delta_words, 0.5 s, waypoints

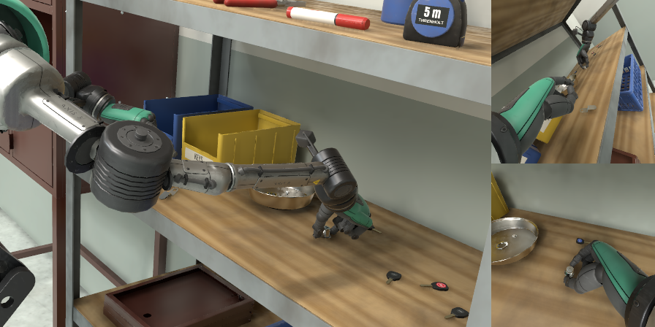R 197 478 1085, -26 88 41, 84 0 54, 14, tips 16 27 125, 16 66 126, 6 45 64, -10 43 57, -22 42 51. L -160 422 1239, 45 89 -11, -85 46 24, 0, tips 33 -78 95, 29 -110 121, 5 -40 64, -10 -37 59, -22 -37 55. Camera 493, 3 32 95, 100 -9 0

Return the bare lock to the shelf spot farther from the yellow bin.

R right 0 tipaway 0 open 11t499491500i499507500m500499510r500499507l501498507 L down 1t500500500i500500500m500499500r500500500l500500500
